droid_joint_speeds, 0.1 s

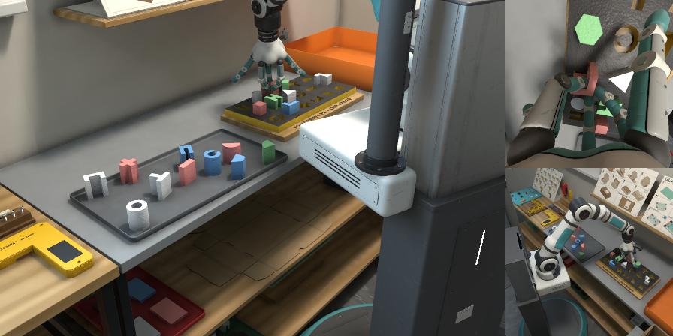R joints -4 32 100 -11 42 -145, 641 9 865, 13 -12 -98, -91 39 -17, 15, tips 0 -15 146, 105 -34 136, 9 12 147, -9 13 147, -106 -34 135. Torso joints 604. Base. Camera -677 764 1410, 78 -41 -48, -47 -88 -2

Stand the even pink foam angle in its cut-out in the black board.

[-0.02, 0.01, 0.01, -0.01, -0.02, 0.02, 1.00, 0.000, 0.000, 0.000, 0.000, 0.000, 0.000, 0.005, -0.013, -0.009, 0.000, 0.000, 0.000, 0.000, 0.000, 0.000, 0.000, 0.000, 0.000, 0.00]
